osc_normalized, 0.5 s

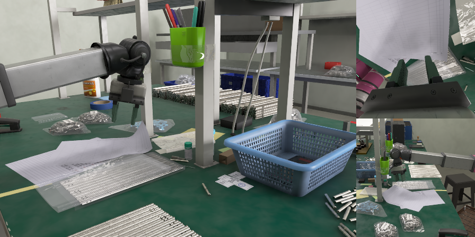R 531 677 110, -20 -5 -98, 95 24 -21, 42. Camera 802 -146 338, -14 96 -26, 99 13 -2

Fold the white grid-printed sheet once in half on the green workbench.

[0.111, 0.071, -0.051, -0.008, 0.058, 0.016, 0.18]
